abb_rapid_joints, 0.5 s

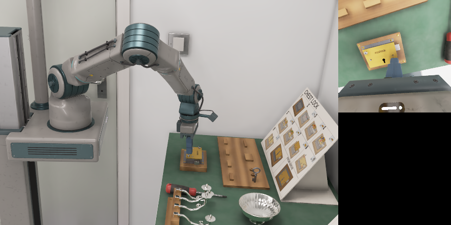R joints 48 58 59 123 -78 48 -102, 488 -10 71, 6 -1 -100, -27 -96 0, 0. Torso joints 578. Base. Camera 328 -1328 779, 6 92 -39, 100 -4 4
MoveAbsJ [47.8,58.0,59.3,122.8,-78.2,48.4,-101.6], vmax, fine, tool0;
g_MoveTo 0.0;
Set_torso [578.5];
Set_base [0.0,0.0,0.0];

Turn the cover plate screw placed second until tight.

MoveAbsJ [47.8,59.6,59.4,120.5,-74.4,50.3,-105.0], vmax, fine, tool0;
g_MoveTo 0.2;
Set_base [-0.2,0.0,0.0];
